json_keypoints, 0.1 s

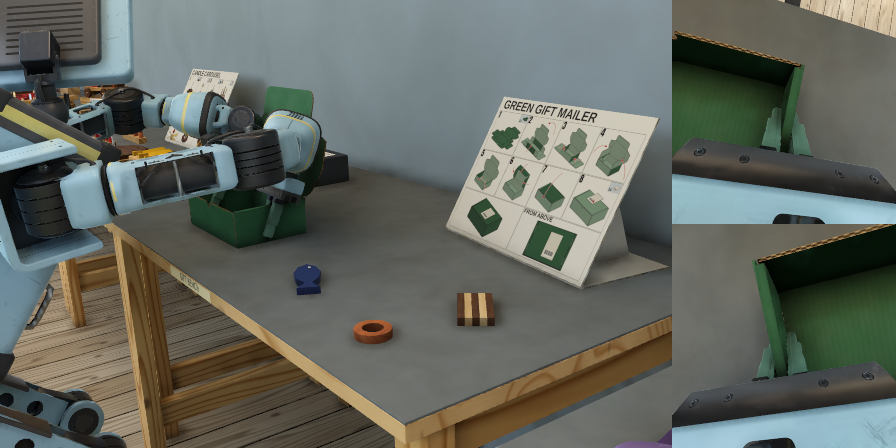R 528 -114 24, -42 1 -91, 1 100 1, 10. L 513 131 39, -51 1 -86, 1 100 1, 9. Base. Camera -156 -1509 473, 50 82 -28, 84 -54 -6
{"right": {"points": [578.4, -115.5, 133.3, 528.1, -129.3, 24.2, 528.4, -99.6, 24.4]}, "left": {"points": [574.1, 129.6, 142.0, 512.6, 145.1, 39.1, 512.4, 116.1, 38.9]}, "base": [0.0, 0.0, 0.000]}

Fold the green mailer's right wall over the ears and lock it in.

{"right": {"points": [584.6, -120.4, 102.7, 525.3, -134.3, -1.6, 525.5, -105.2, -1.6]}, "left": {"points": [576.4, 128.1, 137.5, 514.1, 138.5, 34.9, 514.0, 118.5, 34.9]}, "base": [0.0, 0.1, 0.001]}
